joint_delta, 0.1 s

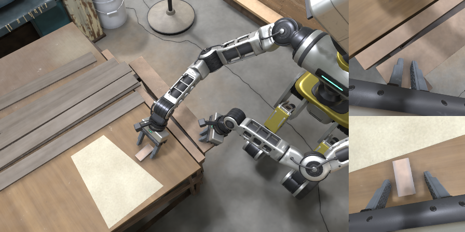R joints 42 40 -35 73 45 -62 -168, 617 -347 19, 56 3 -83, 5 -100 0, 70. L joints 57 -15 -81 69 -142 67 32, 417 -237 14, 32 -40 -86, -78 -62 0, 16. Torso joints 337. Camera 795 121 1133, -28 -40 -87, -75 65 -5

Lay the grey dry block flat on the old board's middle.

R500500500500500500500460 L498498498493501497498501
